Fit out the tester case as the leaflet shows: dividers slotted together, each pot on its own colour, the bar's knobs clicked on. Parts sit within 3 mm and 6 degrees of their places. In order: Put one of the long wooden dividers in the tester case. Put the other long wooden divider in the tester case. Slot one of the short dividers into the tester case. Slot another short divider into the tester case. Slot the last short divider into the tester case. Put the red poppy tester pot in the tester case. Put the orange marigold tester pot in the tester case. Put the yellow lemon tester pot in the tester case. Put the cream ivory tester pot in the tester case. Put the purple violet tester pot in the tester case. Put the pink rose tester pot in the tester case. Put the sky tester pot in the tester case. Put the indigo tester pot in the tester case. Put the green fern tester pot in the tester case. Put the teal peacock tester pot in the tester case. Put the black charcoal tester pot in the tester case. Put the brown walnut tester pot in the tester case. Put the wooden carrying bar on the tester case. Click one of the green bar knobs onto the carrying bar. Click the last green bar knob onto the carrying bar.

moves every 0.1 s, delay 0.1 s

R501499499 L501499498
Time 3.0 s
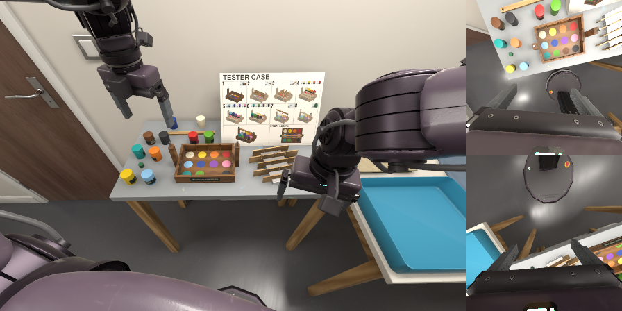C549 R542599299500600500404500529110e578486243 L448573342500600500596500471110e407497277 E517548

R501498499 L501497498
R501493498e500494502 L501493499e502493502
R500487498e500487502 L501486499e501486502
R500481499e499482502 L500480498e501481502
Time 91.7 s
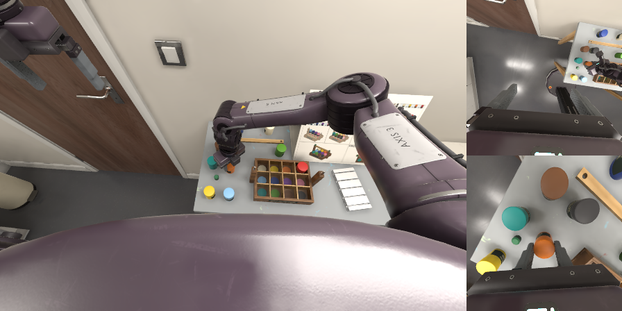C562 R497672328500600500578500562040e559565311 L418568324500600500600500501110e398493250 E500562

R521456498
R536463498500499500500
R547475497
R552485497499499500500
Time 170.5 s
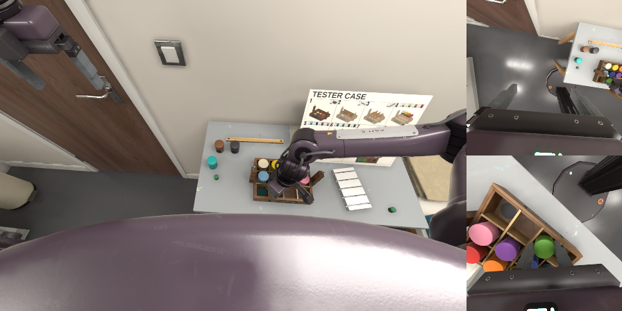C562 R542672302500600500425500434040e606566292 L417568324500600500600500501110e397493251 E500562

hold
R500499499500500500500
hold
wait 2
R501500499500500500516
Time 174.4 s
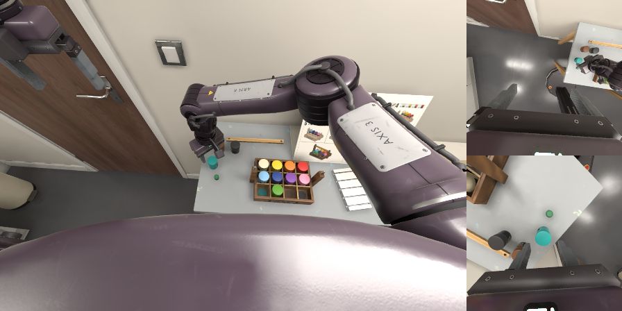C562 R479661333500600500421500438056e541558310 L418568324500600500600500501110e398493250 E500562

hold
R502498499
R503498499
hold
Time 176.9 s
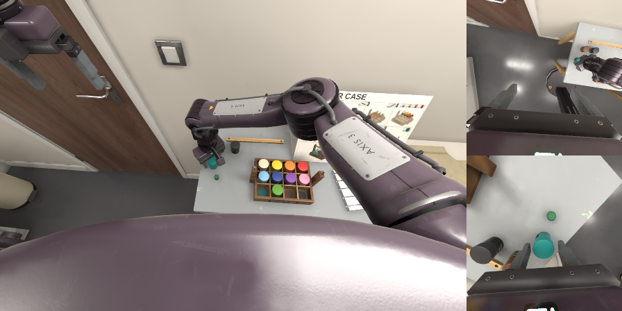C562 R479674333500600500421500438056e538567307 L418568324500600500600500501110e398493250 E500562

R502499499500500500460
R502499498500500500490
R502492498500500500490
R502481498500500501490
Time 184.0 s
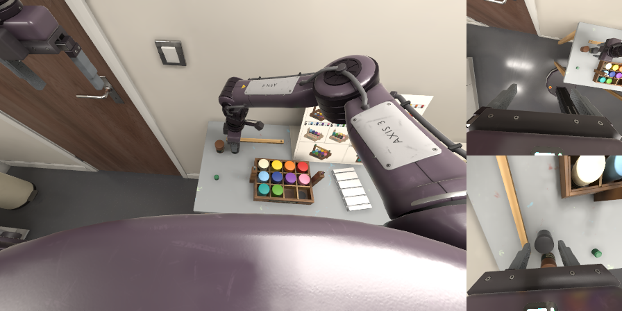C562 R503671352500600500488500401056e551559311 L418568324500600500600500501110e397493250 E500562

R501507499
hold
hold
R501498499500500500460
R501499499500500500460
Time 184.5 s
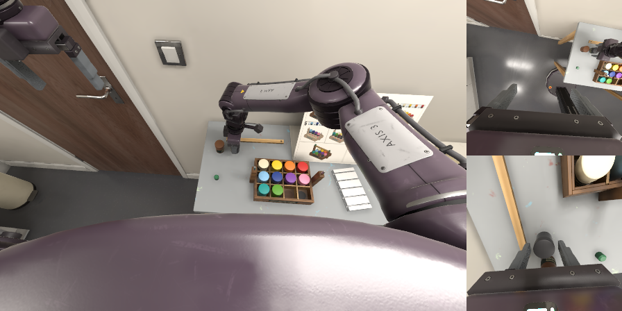C562 R502674352500600500488500401056e549562311 L418568324500600500600500501110e397493250 E500562

R501499499500500500460
hold
hold
R502499498500500500460
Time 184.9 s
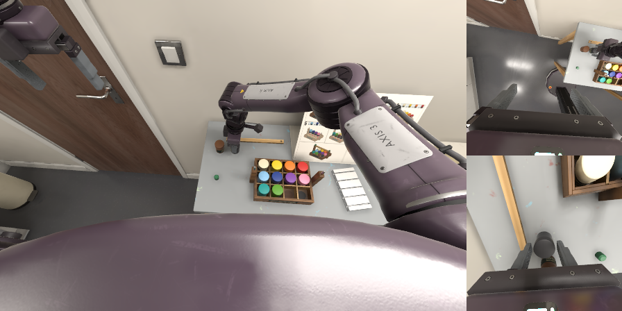C562 R502674352500600500488500401044e549562311 L418568324500600500600500501110e397493250 E500562

R502497498500500500490
R502487498500500500490
R503474497500500500490
R510462492500499500500
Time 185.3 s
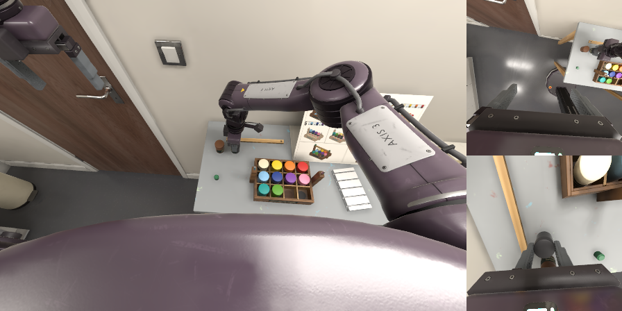C562 R503672352500600500488500401040e550561311 L418568324500600500600500501110e397493250 E500562

R517457486500497500500e529467503
R528464478500491500500e537467500
R536476471499485500500e543474496
R541486467499483500500e542481492
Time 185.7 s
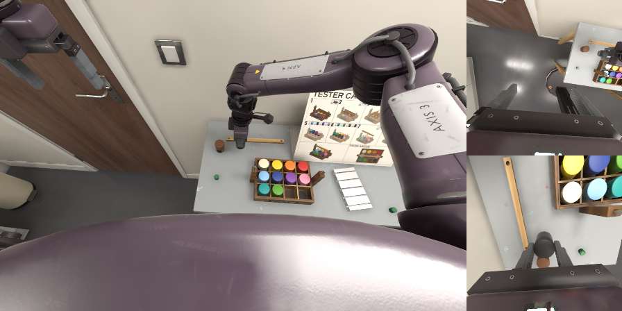C562 R510655346500600500495500400040e565547312 L418568324500600500600500501110e398493250 E500562

R543494465500483500500e543483488
R543495465500484500500
R544494465499484500500
R544495464499485500500e547500477
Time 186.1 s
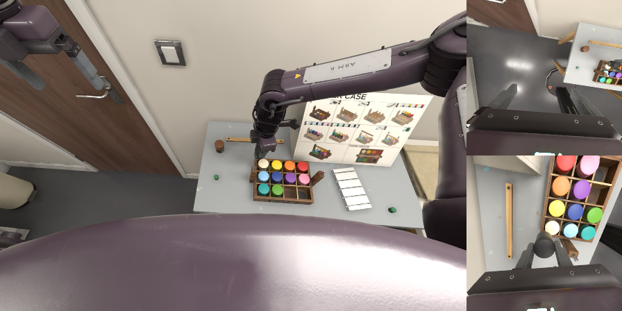C562 R528651332500600501521501402040e584539307 L417568324500600500600500501110e397493250 E500562

R544495464500485500500e553512470
R544495465500484500500e551517464
R544496465500484500500e548515458
R543496465500484499500e541511456
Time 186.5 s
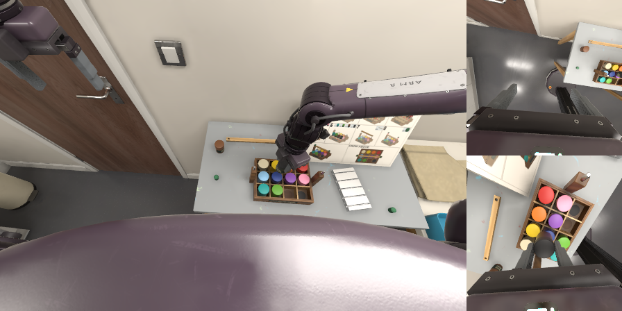C562 R547649317500600500544501410040e607542293 L417568324500600500600500501110e397493250 E500562

R542498467500485499500
R534511472499488500500e526513461
R524523478499491500500e516517472
R513525488500495500500
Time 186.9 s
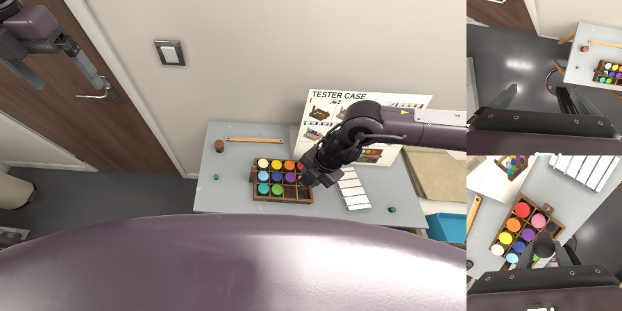C562 R565650303500600500563500422040e623547274 L417568324500600500600500501110e397493251 E500562

R504521497
R500512500e499509502
R499504499e500508499
hold
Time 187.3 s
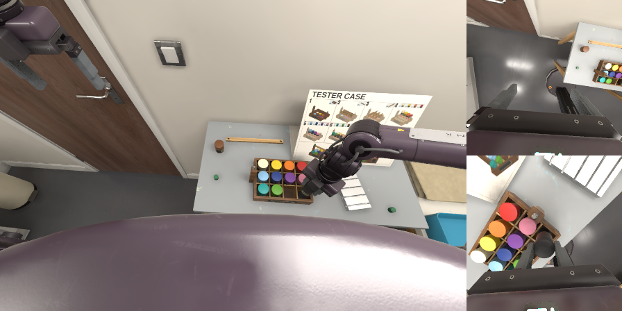C562 R568659301500600500566500425040e625552270 L417568324500600500600500501110e397493251 E500562

hold
hold
hold
hold
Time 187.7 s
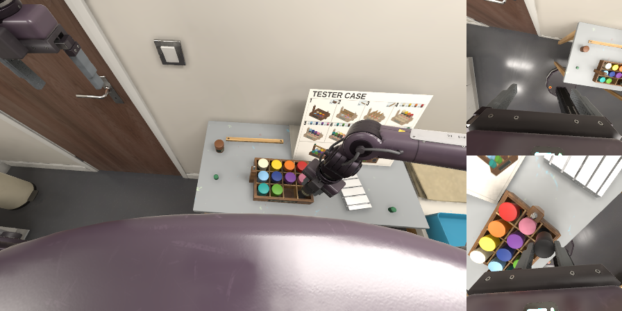C562 R569659300500600500566500425040e625552270 L417568324500600500600500501110e397493251 E500562

hold
R499500499
R498500499
hold
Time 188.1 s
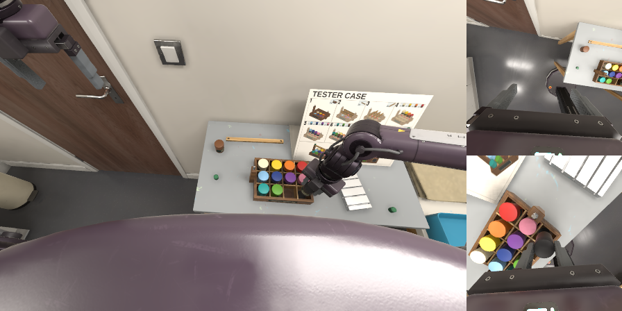C562 R568659300500600500566500425040e625552270 L417568324500600500600500501110e397493251 E500562

hold
hold
R500508499500499499500
R500518498
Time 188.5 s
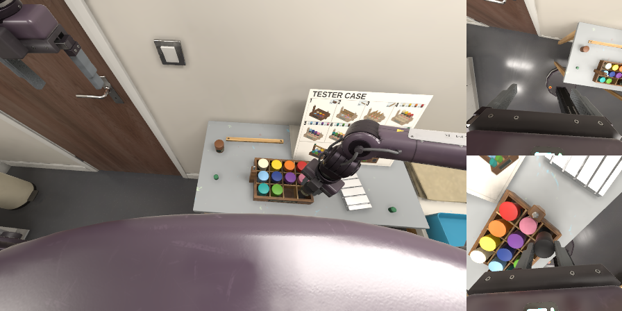C562 R568660301500600500566500425040e625552271 L417568324500600500600500501110e397493251 E500562

R500522498
R500522499
R500518499
R500511499
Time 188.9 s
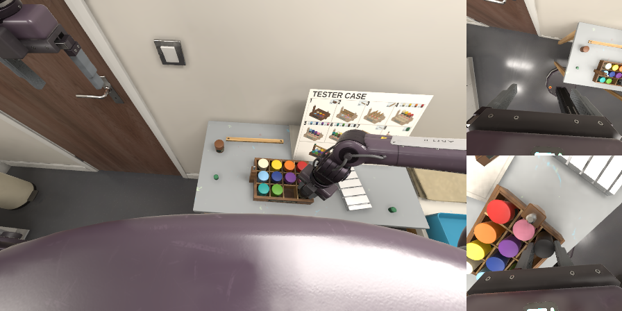C562 R568670300500600500567499425040e623556274 L417568324500600500600500501110e397493251 E500562

R500505499
hold
hold
hold
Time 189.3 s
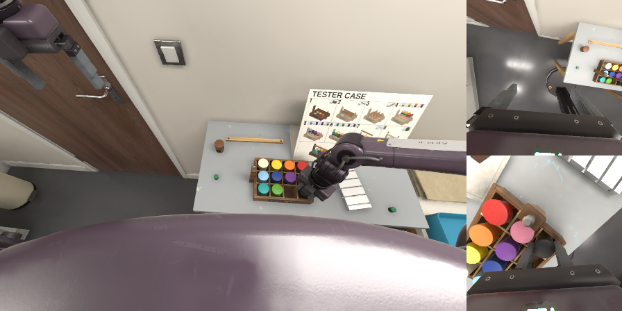C562 R568672301501600500567500425040e622557275 L417568324500600500600500501110e397493251 E500562

R500499500
hold
hold
hold
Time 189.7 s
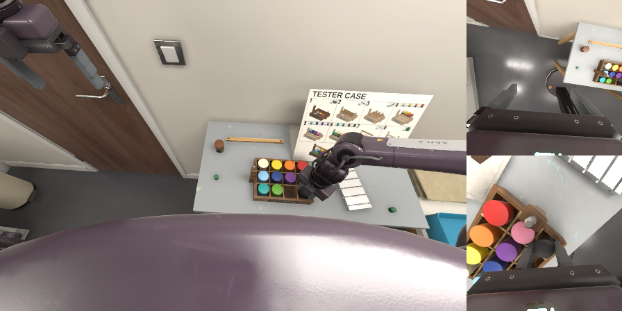C562 R568672301500600500567500425040e622557275 L417568324500600500600500501110e397493251 E500562

R500500498500500500516
hold
hold
hold
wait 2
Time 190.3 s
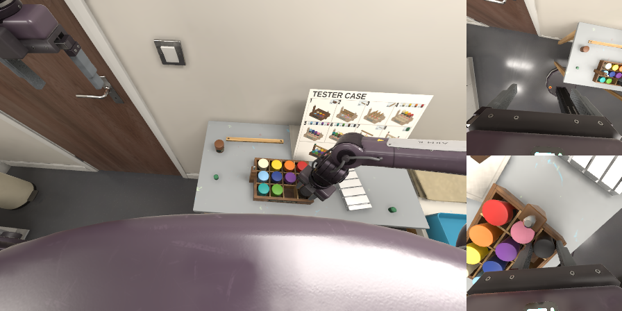C562 R568672300500600500567500425055e622557275 L417568324500600500600500501110e397493251 E500562

R500498499
R499490499
R498478499
R492468504501497500500
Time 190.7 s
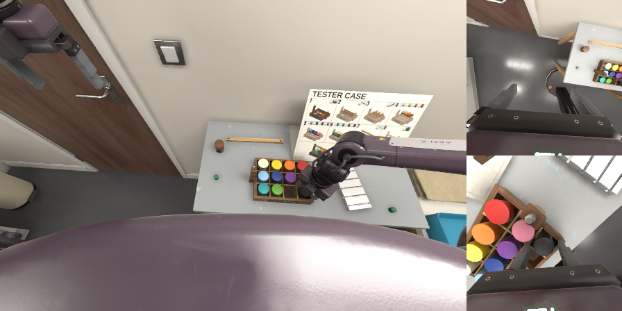C562 R568669300500600500567500425056e622557274 L417568324500600500600500501110e397493251 E500562

R483464510501494500500
R471472518501490499500
R460485526501486499500e470494545
R454493529502485499500e463496548
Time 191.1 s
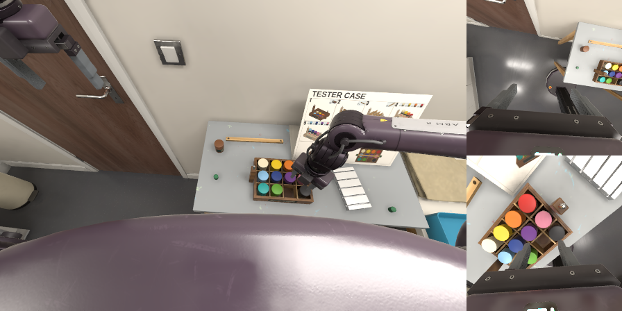C562 R558656307501600502575501434056e620553279 L417568324500600500600500501110e397493251 E500562

R453495529502485499500
R454495528502484499500
R455495527503484500500
R455495527503484500500
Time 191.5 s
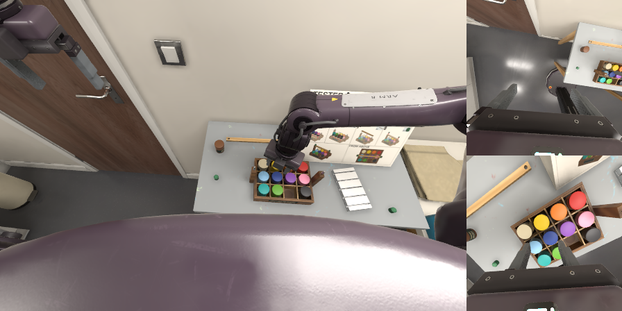C562 R538654319501600505589501454056e603552297 L417568324500600500600500501110e397493250 E500562

R455495528502485499500
R455495529502485499500e454497521
R455495529502484500500e454495517
R455495529503484500500
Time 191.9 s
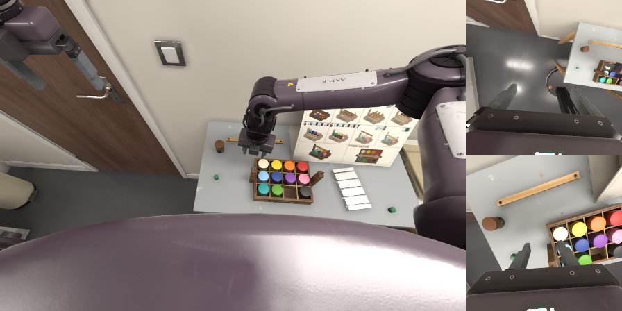C562 R517653333501600508597501477056e583552308 L417569324500600500600500501110e397493250 E500562

R455495528503485500500
R456494528503485500500
R457496527503485500500
R462507524502486500500
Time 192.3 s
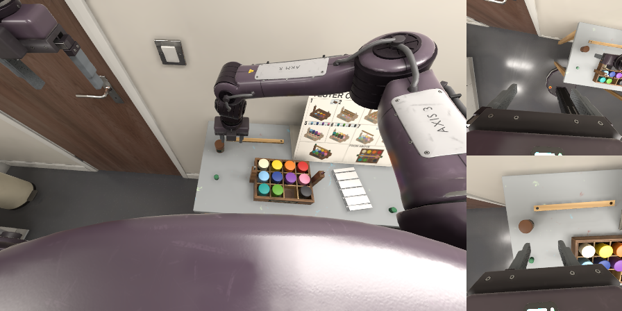C562 R497650346499599511600501501056e563550312 L417568324500600500600500501110e398493250 E500562

R470520519502489500500
R483523511502494500500
R496520503
R502513499
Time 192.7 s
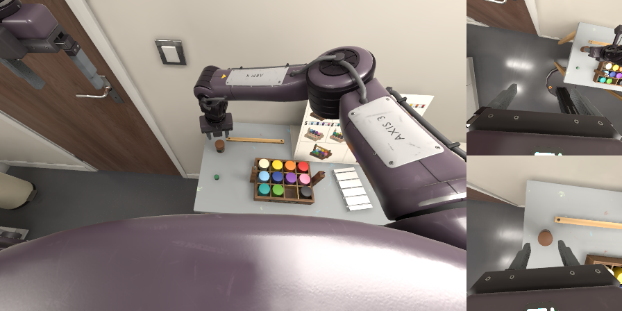C562 R485658353498599513599500514056e546555311 L418568324500600500600500501110e398493250 E500562

R503506498
hold
hold
hold
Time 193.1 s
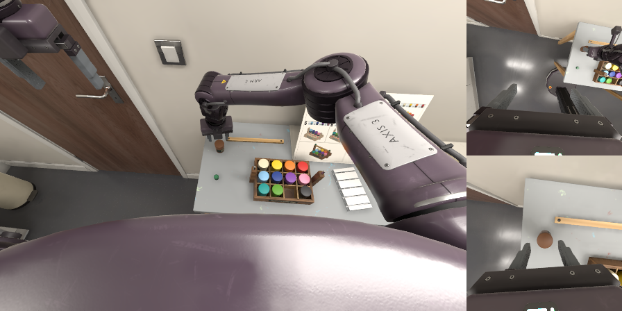C562 R485661353498599514599500514056e544558311 L418568324500600500600500501110e398493250 E500562

hold
hold
R503499498
hold
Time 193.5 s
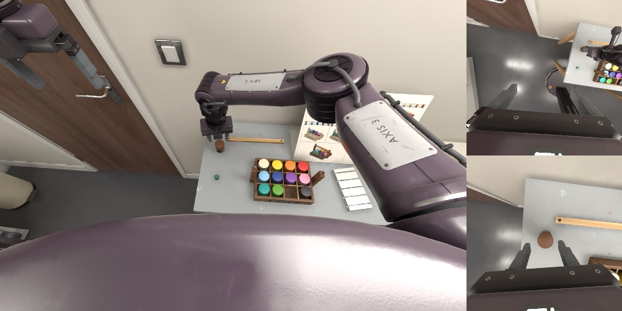C562 R485661353498599514599500514056e545558311 L418568324500600500600500501110e398493250 E500562

hold
hold
R501507499
R502516500
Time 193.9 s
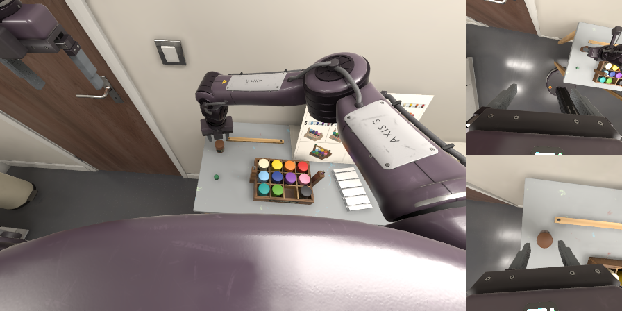C562 R485661353498599514599500514056e545558311 L418568324500600500600500501110e398493250 E500562

R502521500
R501521499
R501518498
R502513499
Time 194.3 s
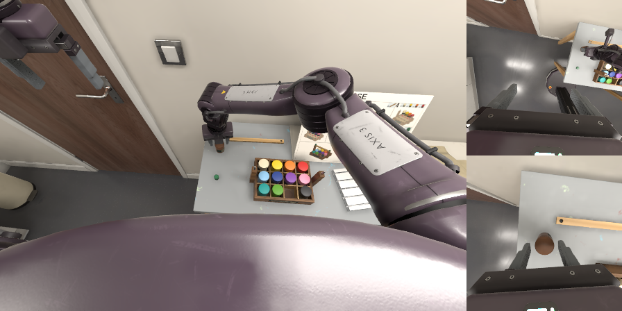C562 R486670353498599513599500514056e542563309 L418568324500600500600500501110e398493250 E500562

R501506499
hold
hold
R501499499500500500460
R501499499500500500460
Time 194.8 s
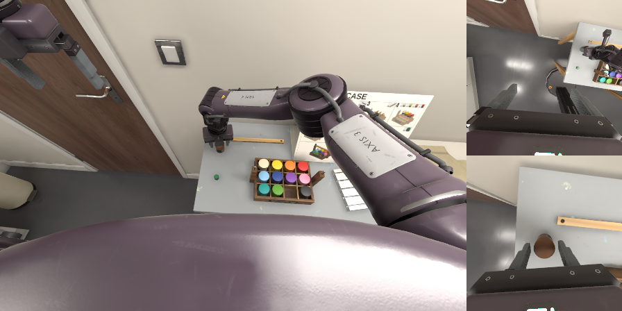C562 R486673353498599513599500514056e541566309 L418568324500600500600500501110e398493250 E500562

R502499498500500500460
hold
R501499499500500500460
R501499499500500500490
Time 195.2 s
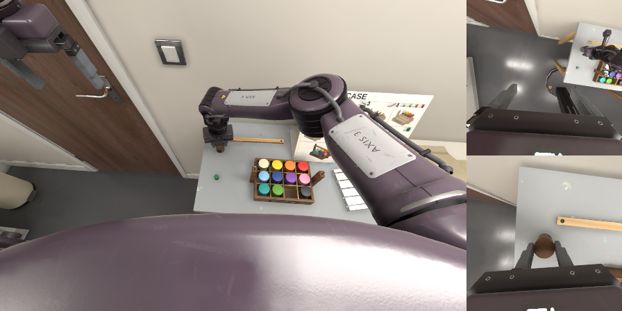C562 R486673353498599513599500514041e541566309 L418568324500600500600500501110e398493250 E500562

R501497499501500500490
R502488498501500500490
R504476497
R513467494499503501500e519477508
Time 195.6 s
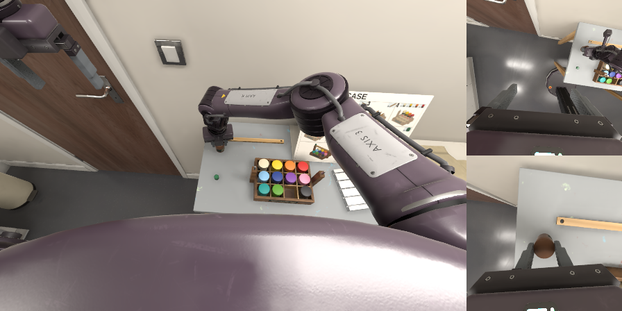C562 R486671353498599514599500514040e542564309 L418568324500600500600500501110e398493250 E500562

R523462490499508501500
R534467485500512500500
R542474482500514500500
R545478481499515500500
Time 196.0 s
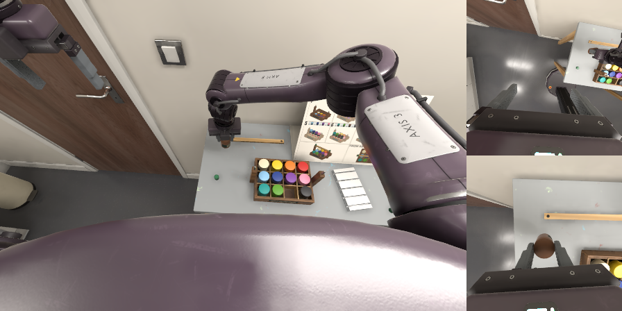C562 R495657349499599514600500503040e556554312 L418568324500600500600500501110e398493250 E500562

R546480480499516499500
R545481478499517499500
R544483475500517500500e541490489 Le501500504
R544487472500516500500e540490486
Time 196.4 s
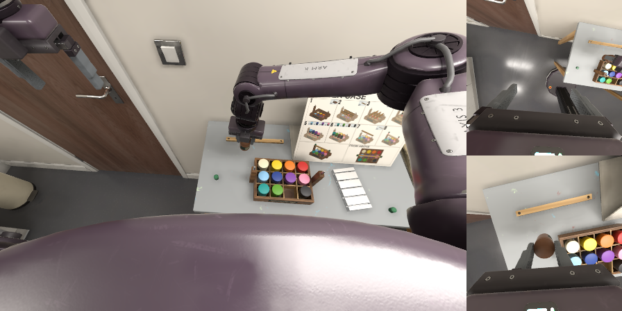C562 R514648341503599514598500479040e576549310 L417568324500600500600500501110e397493250 E500562

R543491469499516500500
R540495466499517500500
R539498463500517500500e530490482
R536502461500516500500e528491481
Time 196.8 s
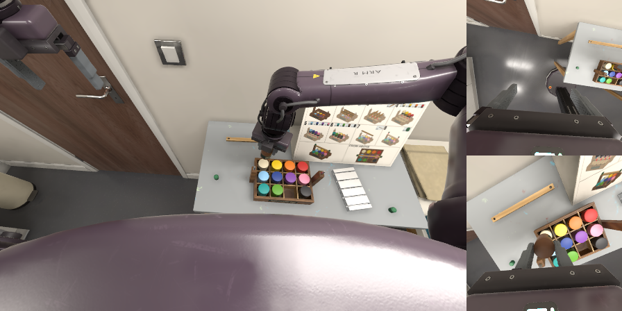C562 R533643328506599513589501455040e595546303 L417568324500600500600500501110e397493250 E500562

R534504460499515500500e527500480
R533507458499515499500
R531510460500515500500
R524520470500512500500
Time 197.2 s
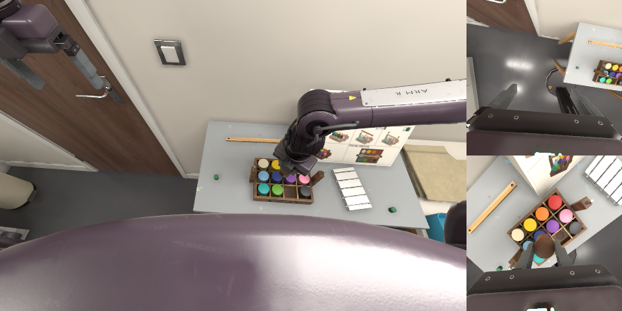C562 R548645311509599511576500435040e608545293 L417568324500600500600500501110e397493251 E500562

R516530480499507500500
R508528489500503500500
R502519497
R500510499
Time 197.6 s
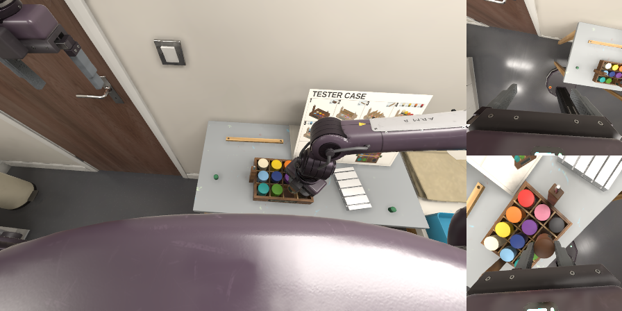C562 R556656302510599509567501426040e613552288 L417568324500600500600500501110e397493251 E500562

R500504499
R500500498500500500500
hold
hold
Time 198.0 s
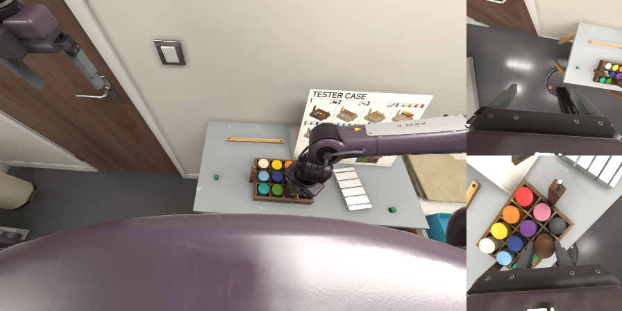C562 R556659301510599509567500425040e613553288 L417568324500600500600500501110e397493251 E500562

hold
hold
hold
R499500500
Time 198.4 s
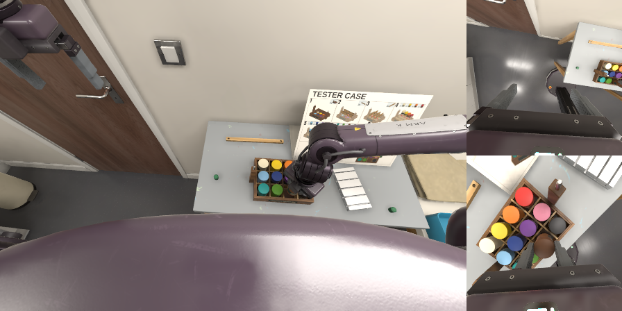C562 R556659301510599509567500426040e613553288 L417568324500600500600500501110e397493251 E500562

hold
R499499499
hold
hold
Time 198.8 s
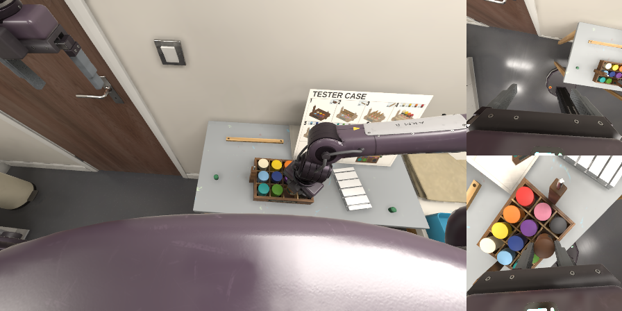C562 R556659302510599509567500425040e613553288 L417568324500600500600500501110e397493251 E500562

hold
R500509498
R500518497500501499500
R501522498
R501521499500500500500
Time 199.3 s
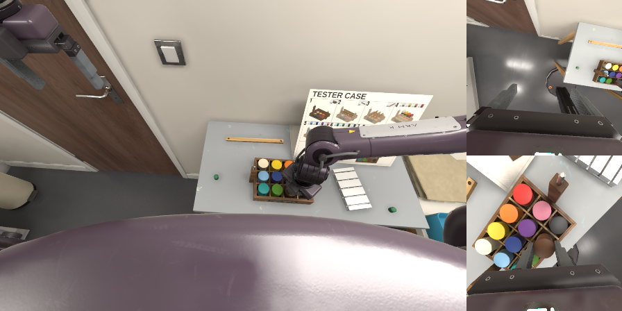C562 R555663301511599509566500425040e611556290 L417568324500600500600500501110e397493251 E500562

R500517499
R500511499
R500505499
hold
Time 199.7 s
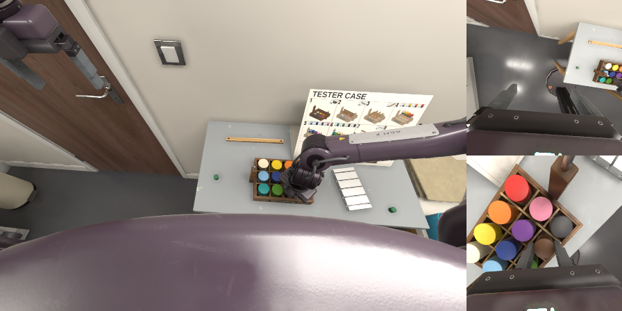C562 R556671301511599509566500425040e610560290 L417568324500600500600500501110e397493251 E500562

hold
hold
R500501499500500500515
hold
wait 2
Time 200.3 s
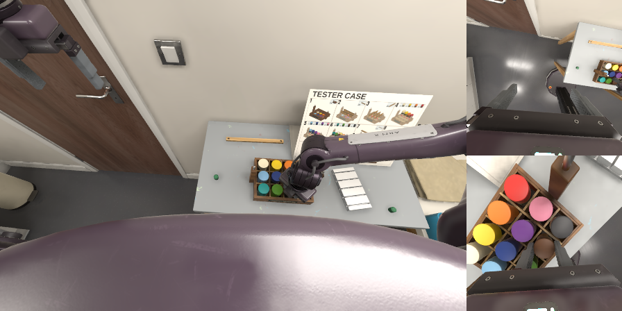C562 R556671301511599509566500425041e610560291 L417568324500600500600500501110e397493251 E500562

hold
hold
R501493499
R500482499
